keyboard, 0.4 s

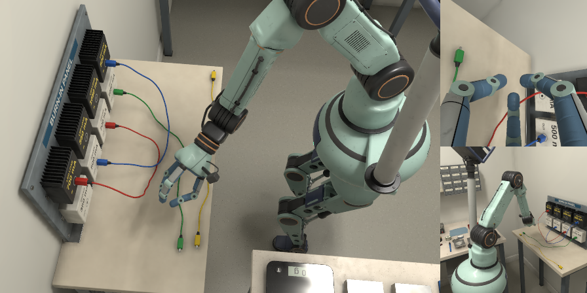R -92 1012 443, -57 49 -66, -82 -44 38, 22, tips 0 -19 146, 16 9 146, -16 9 147. Base. Camera 1147, 3 86 50, 100 -4 0

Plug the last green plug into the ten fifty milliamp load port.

> d28 f46 s4 i6 q15 l3
